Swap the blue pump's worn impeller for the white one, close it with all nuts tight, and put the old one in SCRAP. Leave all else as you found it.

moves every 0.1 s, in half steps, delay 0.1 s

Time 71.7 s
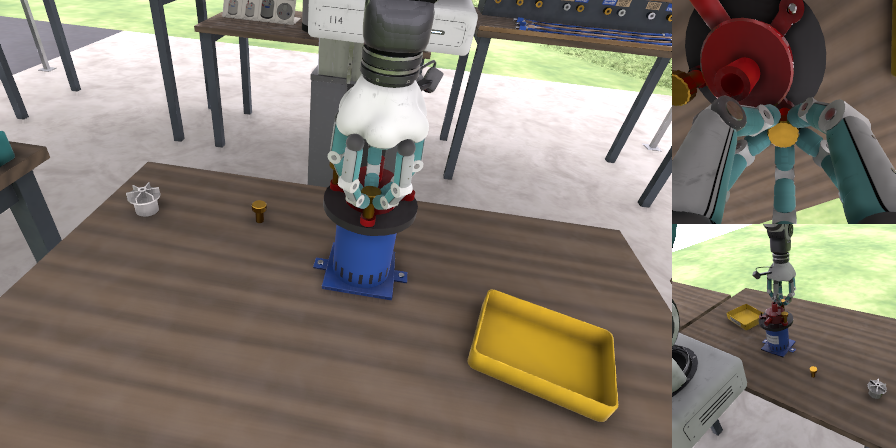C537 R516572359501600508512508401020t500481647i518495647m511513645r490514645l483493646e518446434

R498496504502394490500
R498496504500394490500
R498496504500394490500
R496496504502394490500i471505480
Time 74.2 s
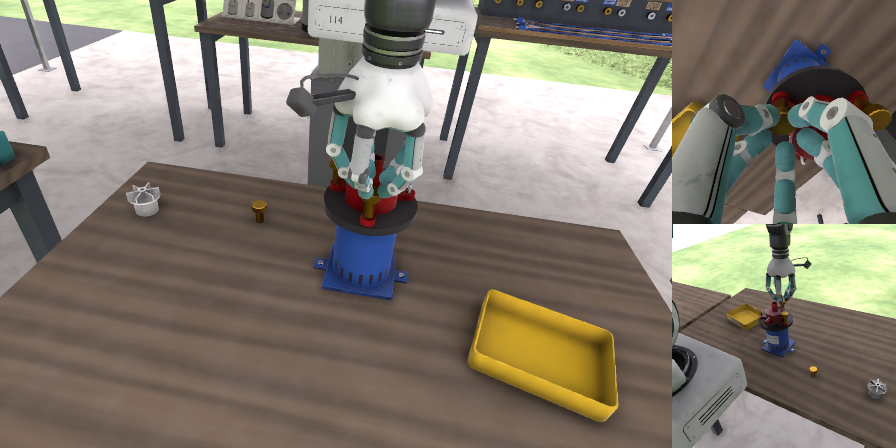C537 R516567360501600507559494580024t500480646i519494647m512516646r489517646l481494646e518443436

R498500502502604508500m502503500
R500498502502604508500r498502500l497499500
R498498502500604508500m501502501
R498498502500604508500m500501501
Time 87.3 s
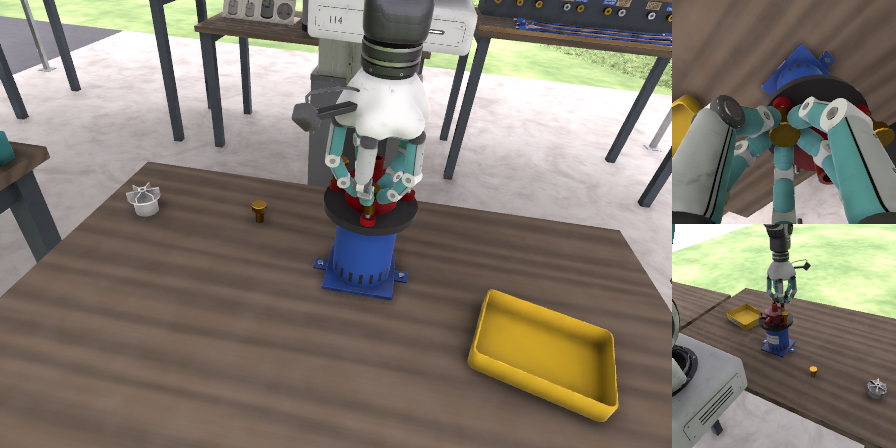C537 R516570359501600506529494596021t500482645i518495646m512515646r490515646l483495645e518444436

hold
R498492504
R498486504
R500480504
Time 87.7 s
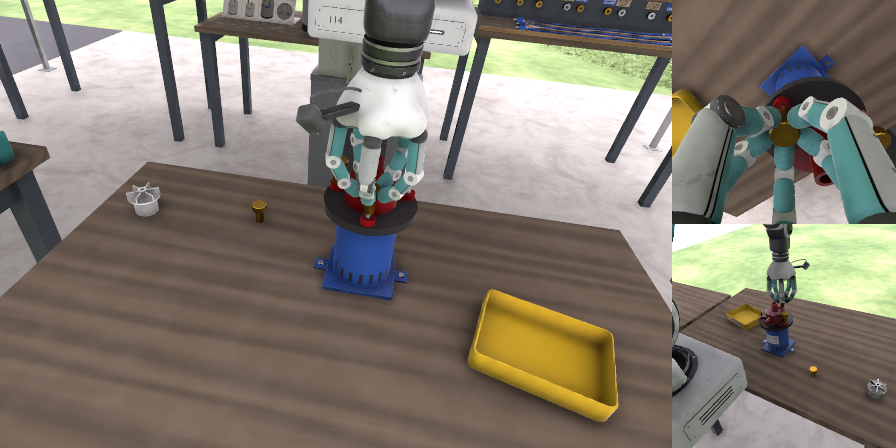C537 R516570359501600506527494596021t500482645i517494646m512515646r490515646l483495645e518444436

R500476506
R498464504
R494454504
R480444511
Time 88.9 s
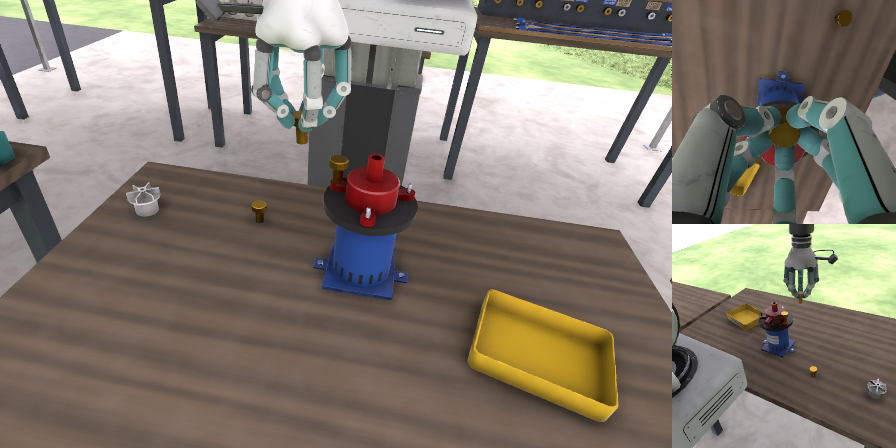C537 R491554375501600505587497550021t500482645i517494646m512514646r490515646l483495645e510432453

R422524547500612506500
R431546541498610504500
R445564534498610504500
R463578523498608504500
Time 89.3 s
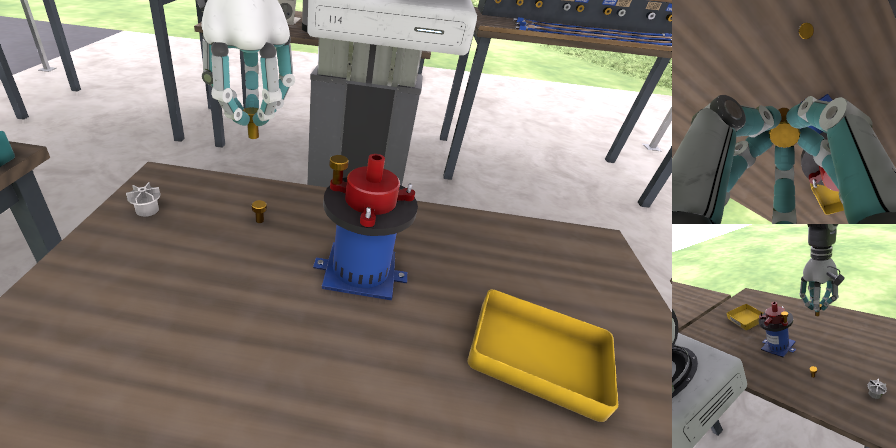C537 R472562385501600503591500459021t500482645i517494646m512514646r490515646l483495645e501433454

R479584515498606504500
R490588506498606504500i476509483m481481483r515480484
R498588504498604502500
R500590502498590502500
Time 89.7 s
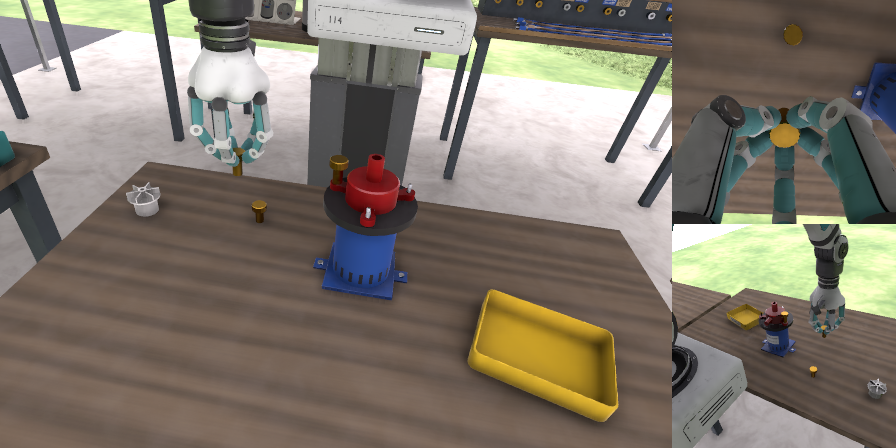C537 R468581388500600501533501406021t500482645i517495646m511515646r489515646l483495645e495441445

R500590502498568502500
R502584502498538500500
R500572502498514500500i475506483m484479483r518481483l522509485
R500556504
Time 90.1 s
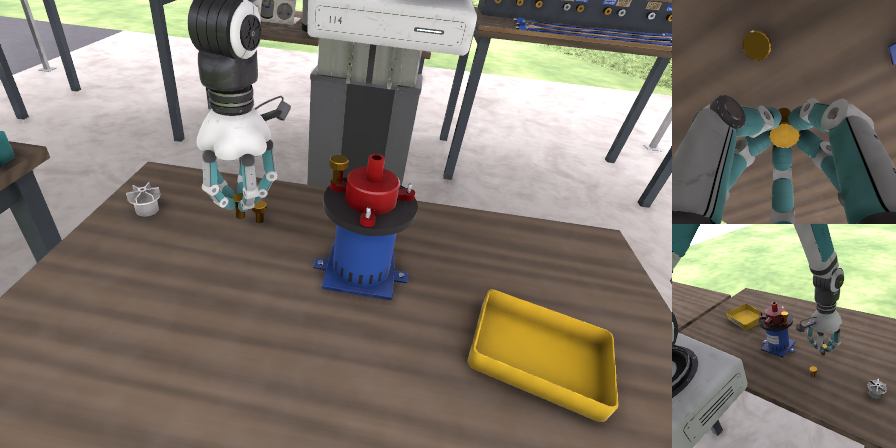C537 R468598387500600501492501400020t500482645i518496645m510516646r488514646l484493645e492450437

R500540502
R500526502
R500518502i475505483m485479483r519482483l521510485
R500510502
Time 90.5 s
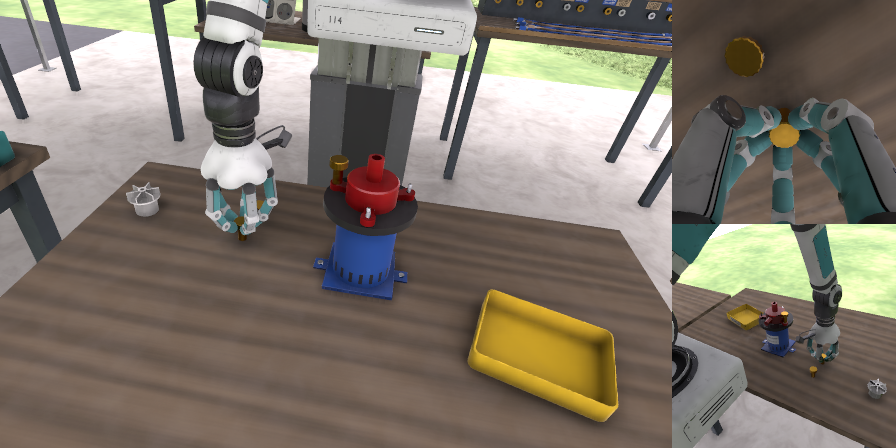C537 R468609388500600500491500400020t500482645i518496645m510516646r488514646l483494645e489457431

R500506502
hold
hold
Rt501514492i478504486m486482486r515484486l519508488
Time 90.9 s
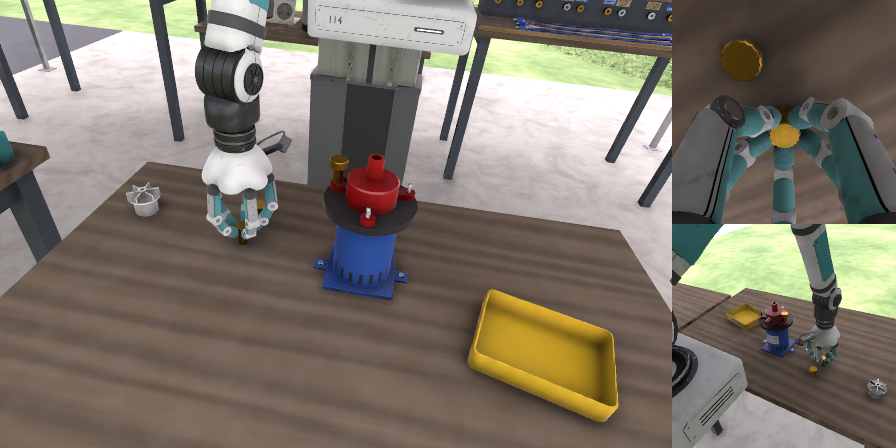C537 R468610388500600500491500400020t500482645i517495645m511515646r489514646l483494645e489458431

Rt500506497i490502495m494492495r507493495l508504496
Rt500499500i500501500m500500501r500500501l500500501
Ri501500500m500501500r500501500l499500500
Rt500499500
Ri500499500m500500499r500500499l500500499
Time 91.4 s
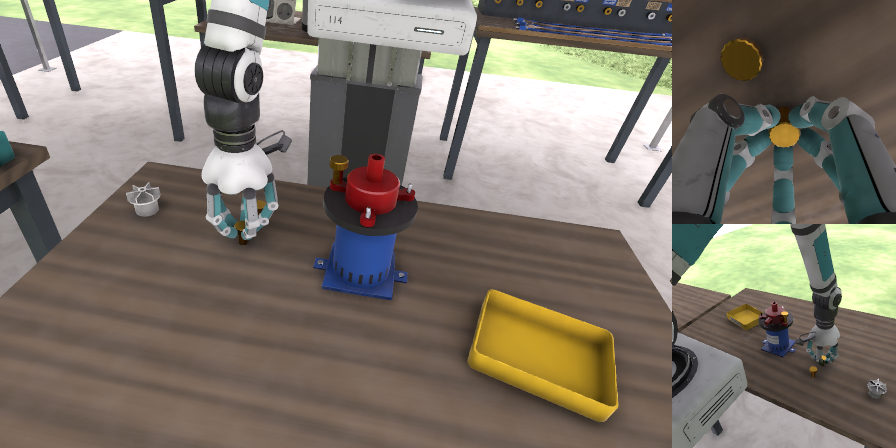C537 R468610388500600500491500400025t500480646i519495646m512517647r488516647l481494646e489458431

Rt500498499i502499499m501501499r499501499l499499499
Rt500497499m502502499r499502499l498499499
Rl498499499
Rt500499500m501501500
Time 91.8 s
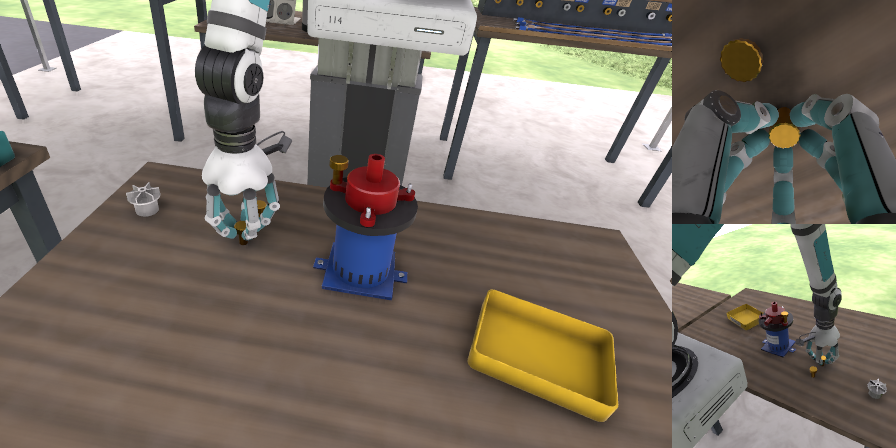C537 R468610388500600500491500400029t500477645i521494645m513519646r487518646l480493645e489458431

Rt500500501i502499501m501501501r499502501l498500501
Rt500499501m501501501l498500501
Rt500499501i502499501
R500494502t500499501i501499501
R500488502t500499501l499499501
R500480502
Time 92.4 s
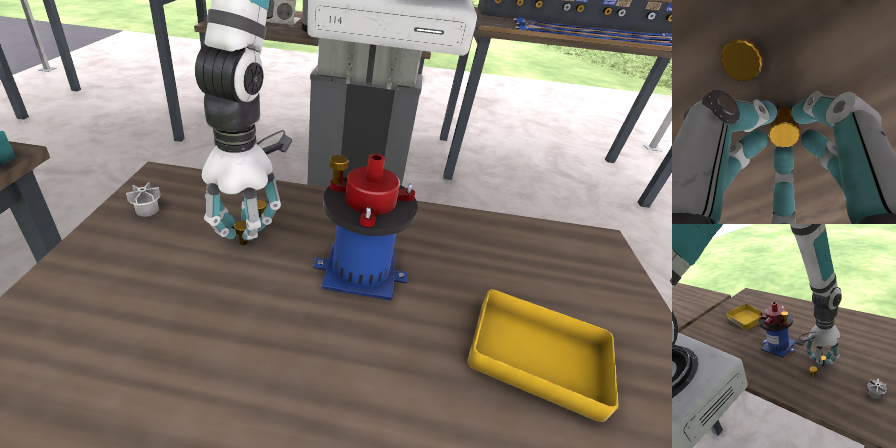C537 R468610388500600500491500400032t500476646i523493646m514519646r486519647l478493646e489457431

R500474502
R500464502
R500454502
R500442502
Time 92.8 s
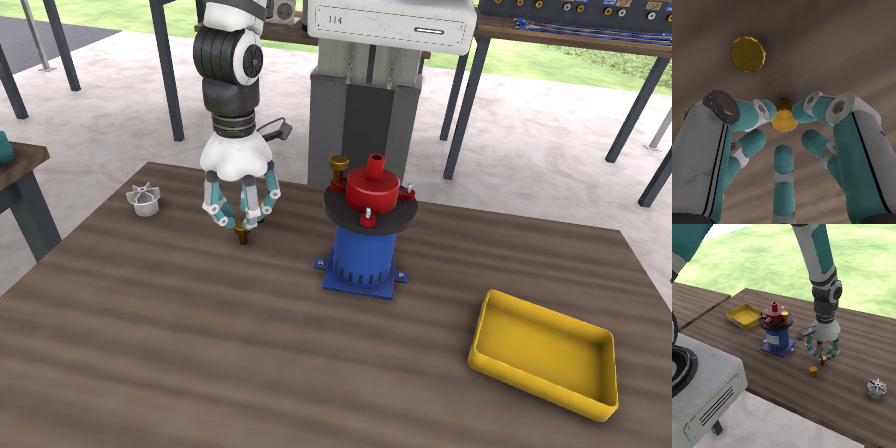C537 R468602388500600500491500400032t500476647i523493647m514519646r486519647l477492647e491452435

R500430502500502500500
R500422502500520498500
R498420502500542498500
R498422502500570496500
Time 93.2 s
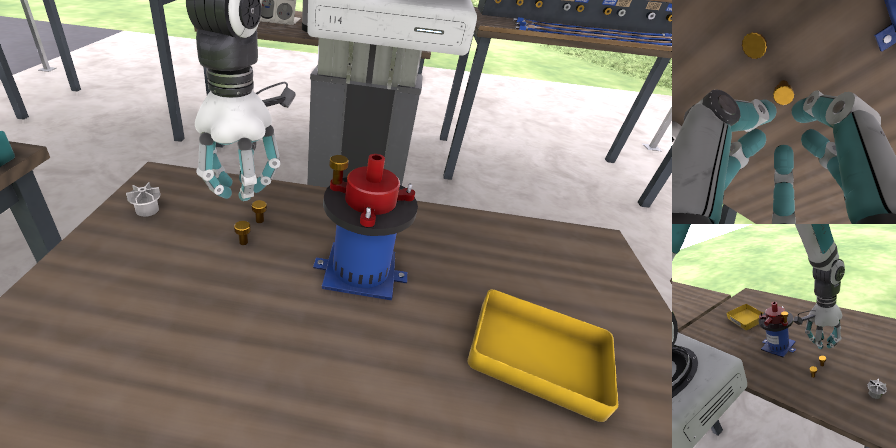C537 R468588388500600499480500402032t500476647i523493647m514519646r486519647l477492647e494444441

R500422502500596496500
R506422500500606496500
R512424500502608494500
R522432497502606494500
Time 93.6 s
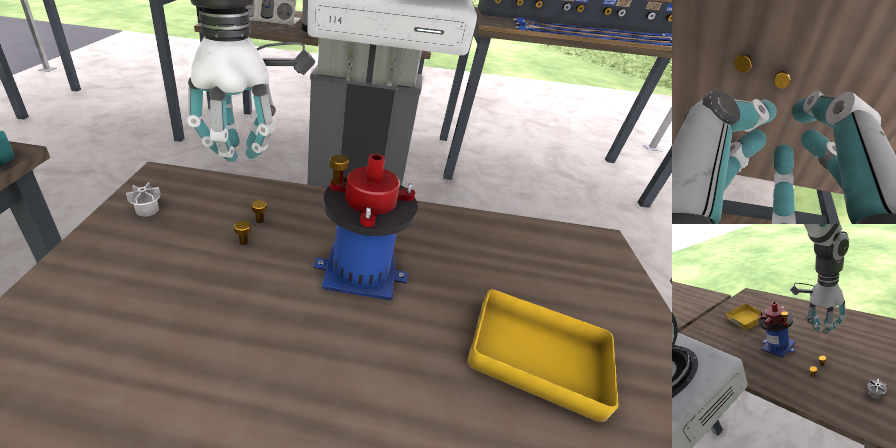C537 R469571387502600498421501438032t500476647i523493647m514519646r486519647l477492647e498436451

R532438495502602494500
R544450494502598494500
R552462492504596494500
R558474492504594492500
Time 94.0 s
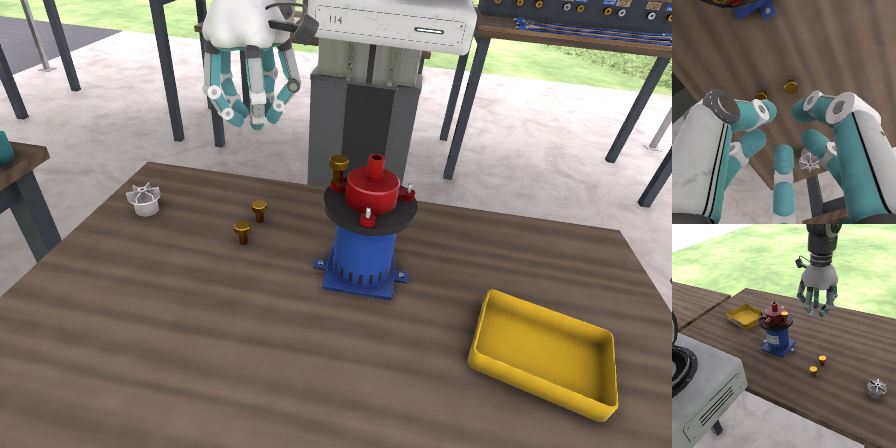C537 R477559386505600497401505510032t500476647i523493647m514519646r486519647l477492647e504430459

R560486490504592492500
R562494492506592492500
R564498492506592492500
R564500492506592492500
